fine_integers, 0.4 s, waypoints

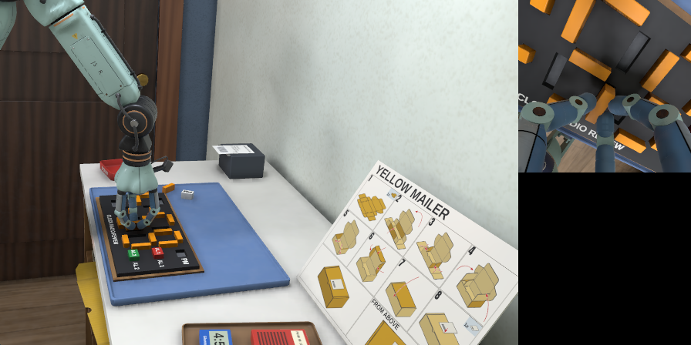R 365 14 898, 0 7 -100, 22 -97 -7, 11, tips 0 -18 147, 11 7 146, -8 6 146. Base. Camera 417 -1121 1463, 18 92 -35, 98 -15 10
36534,1410,89790,-30547,-3421,-48,1101,0,-1796,14712,1066,659,14568,-830,564,14623,0,0,0

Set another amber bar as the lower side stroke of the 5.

36555,1420,88862,-30540,-3462,-122,0,0,-1207,14478,1118,381,14535,-703,33,14395,0,-6,1
